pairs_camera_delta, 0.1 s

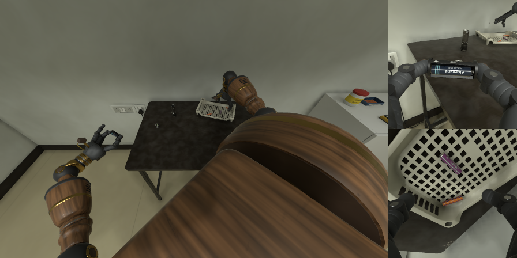R 215 -174 956, 6 50 87, -59 -68 43, 79, tips 0 -55 145, 23 99 133, 0 42 144, -23 101 131. L -400 32 678, 50 -64 59, 87 37 -33, 49, tips 0 34 144, 23 -81 144, 0 -33 146, -23 -81 144. Camera 671, 0 -68 -74

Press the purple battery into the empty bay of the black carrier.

R: position x=-7 y=+10 z=+5 rotation rx=-2.5 ry=-9.7 rz=-12.1 grip=-18 thumb thumb_x=+0 thumb_y=+9 thumb_z=+0 index index_x=+0 index_y=+4 index_z=-4 middle middle_x=+0 middle_y=-12 middle_z=-13 ring ring_x=+0 ring_y=+2 ring_z=-2 | L: position x=+0 y=+0 z=+0 grip=-15 thumb thumb_x=+0 thumb_y=-26 thumb_z=-8 index index_x=+0 index_y=+0 index_z=+0 middle middle_x=+0 middle_y=+40 middle_z=-15 ring ring_x=+0 ring_y=+0 ring_z=+0
